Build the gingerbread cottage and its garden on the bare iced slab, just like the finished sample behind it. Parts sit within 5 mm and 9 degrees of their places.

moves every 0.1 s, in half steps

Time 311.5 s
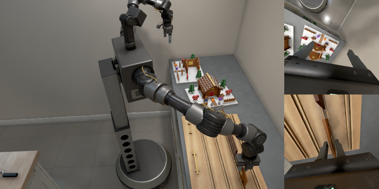C542 R610779389500600500600500496024e556678394 L534717657500600500475500597110e477623665

R500500500500500500493
R500500500
hold
R500500500500500500493
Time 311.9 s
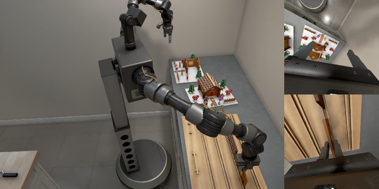C542 R610779389500600500600500496017e556678394 L534717657500600500475500597110e477623665

hold
R498500501500500500497
hold
R500498500500500500497
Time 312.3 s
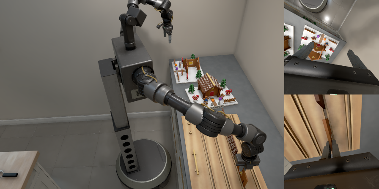C542 R610779389500600500600500496007e556678393 L534717657500600500475500597110e477623665

hold
hold
R500500500
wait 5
R501500502
hold
hold
R500482500
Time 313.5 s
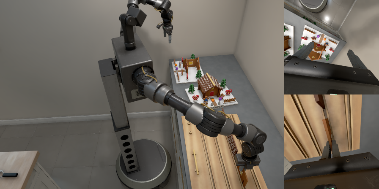C542 R610779389500600500600500496007e556678394 L534717657500600500475500597110e477623665

R500462500
R500432500
R500410500
R500396500
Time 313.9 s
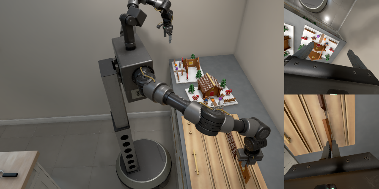C542 R610765389501600500600499496007e554672391 L534717657500600500475500597110e477623665

R498396501
R498416501
R500442500
R500472500
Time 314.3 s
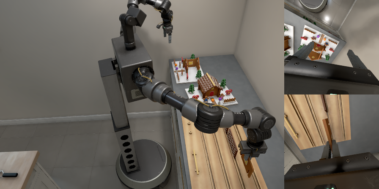C542 R610750389501600500600499496007e551665389 L534717657500600500475500597110e477623665

hold
hold
hold
hold
R500498500 B500500503
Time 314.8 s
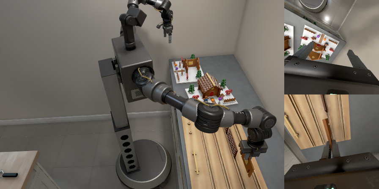C542 R610750389500600500600500496007e551665389 L534717657500600500475500597110e477623665

B500500511
B500500522
B500500535
R500498504 L496502505 B500500546
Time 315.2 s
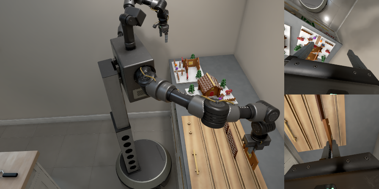C542 R620750401500600500600500504007e559665395 L524716662500600500467500595110e468623665

B500500555
R499498506 B500500563
R499498503 B500500570
R501498502 L497498499 B500500576
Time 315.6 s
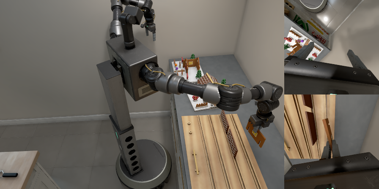C542 R640750435500600500597500523007e580665416 L494717673500600500450500587110e441623665

B500500579
B500500579
B500500579
B500500578
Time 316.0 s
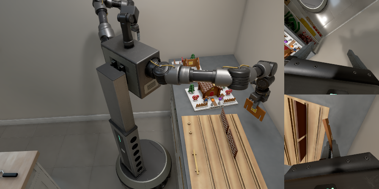C542 R654750480500600500589500545007e600664448 L457717678500600500431500573110e407623658

B500500574
B500500567
R499500498 B500500559
B500500550
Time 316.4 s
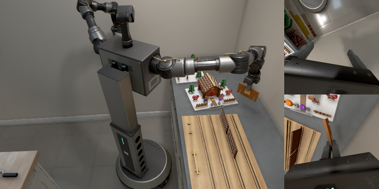C542 R658750519500600500579500561007e612664479 L427717675500600500419500558110e380623645

R501500497 L502500499 B500500539
B500500529
R501500494 B500500517
R501500494 L504498500
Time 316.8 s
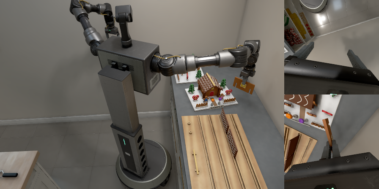C542 R657749533500600500575500567007e615665492 L416717673500600500415500552110e369623638

hold
hold
hold
hold
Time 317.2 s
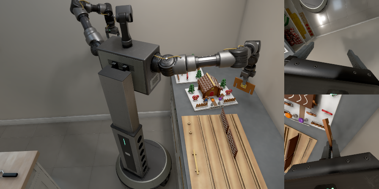C542 R658750532500600500575500567007e615665492 L417716672500600500415500552110e370623638

hold
R498482501
R496464505
R487446520500506500500e496466505
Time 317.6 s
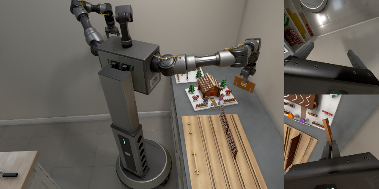C542 R657745533500600500575500566007e615663492 L417716673500600500415500552110e370623638

R472442537500514500500e496462512
R454454565500530500500e496460527
R438474585500544500500e498474542
R431488600500554500500e499482553
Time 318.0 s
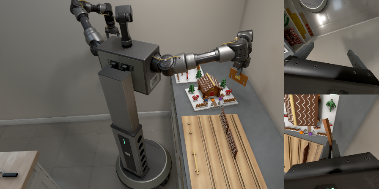C542 R647737547501600500588499548007e614656496 L416717672500600500415500552110e370623638

R431494600500560500500e498486559
R433494598501566502500e495482565
R432494597501570502500e492486569
R433494591501572502500e489484571
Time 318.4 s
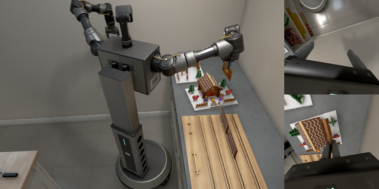C542 R636737564500600500599500510007e613653509 L417716673500600500415500552110e370623638

R435496590500572500500e486484574
R438494588502572499500e484486575
R440496587500570500500e479484574
R441494586501570502500e475488576
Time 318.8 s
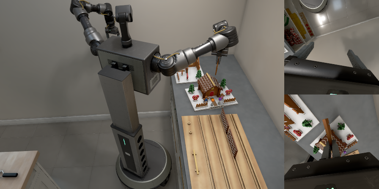C542 R621736584501600500590499456007e610650524 L417717673500600500415500552110e370623638

R441494586500570500500e472494578
R438494588502572499500e467490578
R436496589502570499500e462494584
R434494593500570500500e456498586
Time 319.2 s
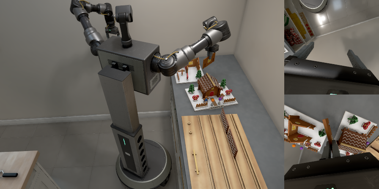C542 R609735601501600500559499419007e603648541 L417717673500600500415500552110e370623638

R431494595500568500500e447500591
R429494601502566499500e439502594
R430500598502562499500e431502592
R436514589501554502500e431514588
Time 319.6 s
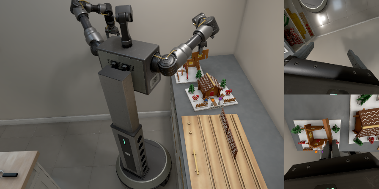C542 R595734621501600500518500402007e591649559 L417717673500600500415500552110e370623638

R446532578501544502500e435530580
R460556557500526500500
R477568534502510499500
R491566515
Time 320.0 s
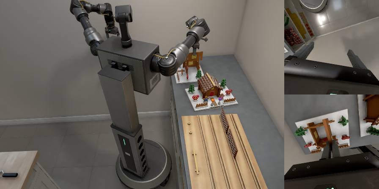C542 R588746631501600500502500400007e581657572 L416717673500600500415500552110e370623638

R499550506
R500528500
hold
hold
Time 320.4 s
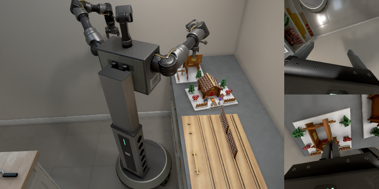C542 R588751632501600500503500400007e581662573 L417716673500600500415500552110e370623638

hold
hold
R502508499
R502520499500502500500
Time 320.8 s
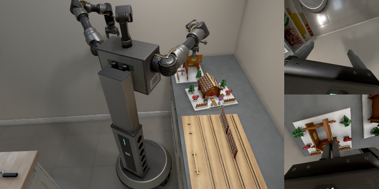C542 R588752632501600500503500400007e581662573 L417717673500600500415500552110e370623638

R502536499
R500546500
R499546498
R500538500
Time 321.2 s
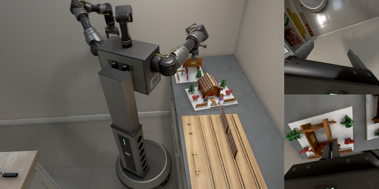C542 R588760632501600500502500400007e580667574 L417717673500600500415500552110e370623638

R502522499
hold
hold
hold
hold
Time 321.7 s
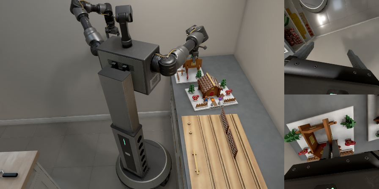C542 R588762631501600500502500400007e580669574 L417717673500600500415500552110e370623638

R500502500
R499506498
R499508498
R499508498
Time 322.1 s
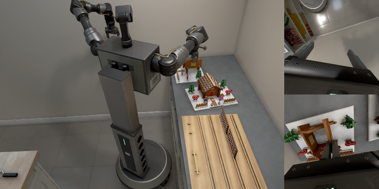C542 R588763631501600500502500400007e580670574 L417717673500600500415500552110e370623638

R500508500
R501508502
R501508502
R500508500
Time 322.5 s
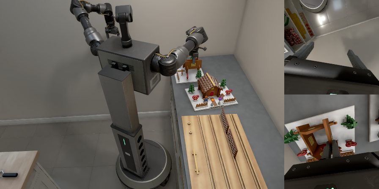C542 R588765632501600500502500400007e580671575 L417717673500600500415500552110e370623638

R500510500
R500510500
R499508498
R499506498
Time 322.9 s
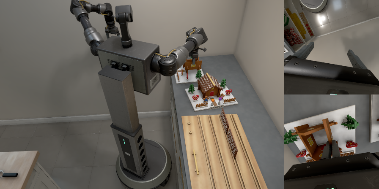C542 R588767631501600500502500400007e580673575 L417717673500600500415500552110e370623638

R500506500
R500506500
R500506500
R500506500
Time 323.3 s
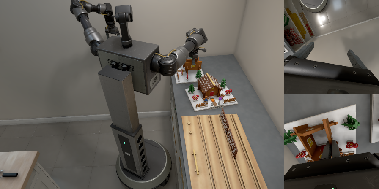C542 R588768632501600500502500400007e579674575 L417717673500600500415500552110e370623638

R500508500
R499510498
R499510498
R500510500
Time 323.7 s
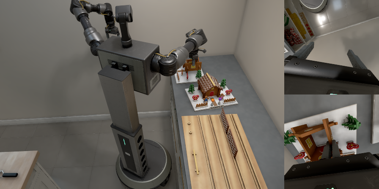C542 R588770631501600500502500400007e579675575 L417717673500600500415500552110e370623638

R500510500
R500510500
R502510499
R502510499
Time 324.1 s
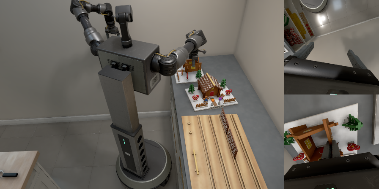C542 R588773631501600500502500400007e579677576 L417717673500600500415500552110e370623638

R500510500
R500510500
R500512500
R502512499
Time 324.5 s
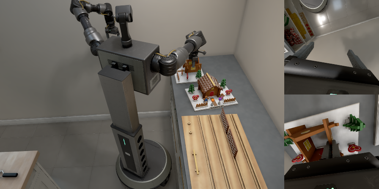C542 R588775632501600500502500400007e578679576 L417717673500600500415500552110e370623638

R499510498
R499510498
R500510500
R500510500
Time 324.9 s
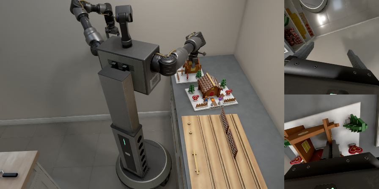C542 R588777631501600500502500400007e578680576 L417717673500600500415500552110e370623638

R500508500
hold
hold
R500504500499500498518
hold
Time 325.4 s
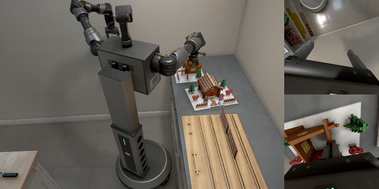C542 R588778631500600500502500400007e577681576 L417716673500600500415500552110e370623638

hold
R500502500
hold
hold
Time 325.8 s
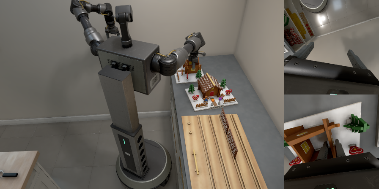C542 R588778632501600500502500400025e577681577 L417717673500600500415500552110e370623638

R500488500
R500474500
R503450493
R505426482
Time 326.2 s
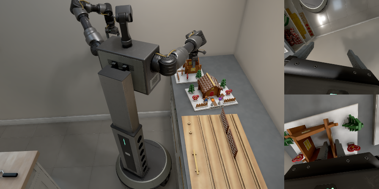C542 R588772631501600500502500400025e578678576 L417717673500600500415500552110e370623638

R513416461501486502500
R521428436501462502500
R528446418498442501500
R531462411498432501500
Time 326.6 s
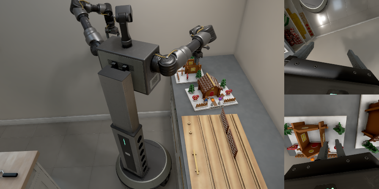C542 R592758618501600500529500404025e591664564 L417716673500600500415500552110e370623638

R531470411498430501500
R527472413498430501500
R527472413498432501500e547470417
R528472410498436501500
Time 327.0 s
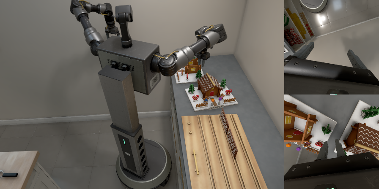C542 R598752601501600501570500428025e601656548 L416717673500600500415500552110e370623638

R525476422498450501500
R520480439498466501500
R512488464498482501500
R505494482
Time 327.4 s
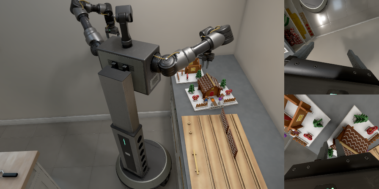C542 R602749590500600500584500445025e606653536 L417716672500600500415500552110e370623638

R501498497500498500500
hold
hold
hold
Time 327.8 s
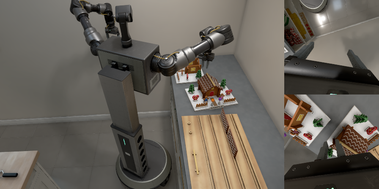C542 R602749590500600500584500446025e607652535 L417717673500600500415500552110e370623638

B500500492
B500500477
R501500497 L503500501 B500500460
R504502495 B500500446
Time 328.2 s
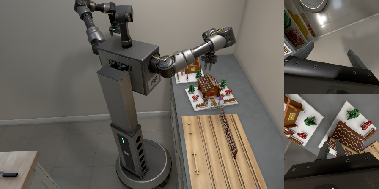C542 R606749578501600500579499439025e607652526 L429717676500600500419500559110e377623643

L508498497 B500500437
R506502494 L507498496 B500500430
B500500428
B500500430
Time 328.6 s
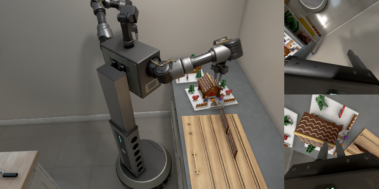C542 R616749545500600500565500424025e606653495 L462717677500600500433500574110e404623656

B500500438
B500500447
B500500461
R498498504 L497500502 B500500476
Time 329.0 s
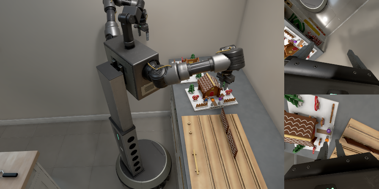C542 R618749524500600500554500416025e600653472 L483717675500600500443500582110e426623663

hold
R497498507 L493500504
hold
hold
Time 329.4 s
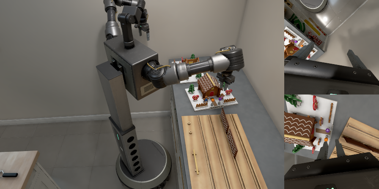C542 R618749523501600500553500415025e599652470 L485717675500600500445500583110e428623663

hold
hold
R499504484500494500500
R497508469500486500500
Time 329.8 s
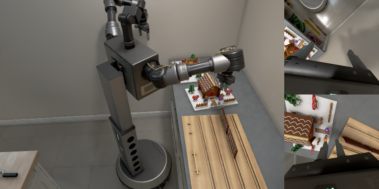C542 R618750521500600500555500417025e599653470 L485716675500600500444500583110e428623663

R492514448500472500500e498518446
R492520429500460500500e496526428
R491524416500448500500e491522420
R491524413500440500500e487526418
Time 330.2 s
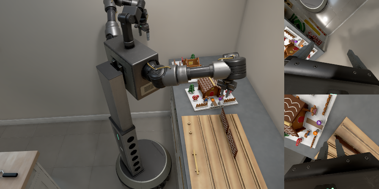C542 R616753507501600500577500437025e598656457 L485717675500600500444500583110e428623663

R491524416500436500500e484528420
R491524420498438501500
R492524417498438501500e478526426
R489526414500440500500e472532420
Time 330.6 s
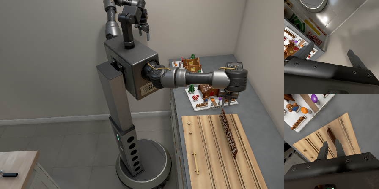C542 R615758490500600500597500475025e595661442 L485716675500600500444500583110e428623663

R490534418501450502500
R494540435500464500500
R497542459498480501500e489536472
R499536484e497530488
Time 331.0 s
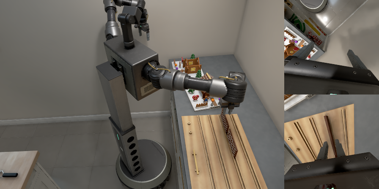C542 R613766479500600500600500497025e590668431 L485716675500600500444500583110e428623663

R499522498
hold
hold
hold
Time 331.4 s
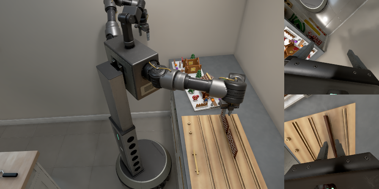C542 R613768479500600500600500497025e591670431 L485717675500600500444500583110e428623663

R499500498
hold
hold
R500500500
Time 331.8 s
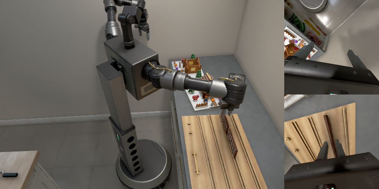C542 R613768479500600500600500496025e591670431 L485716675500600500444500583110e428623663

hold
hold
R497512499
R498526501502500499500
R498540501
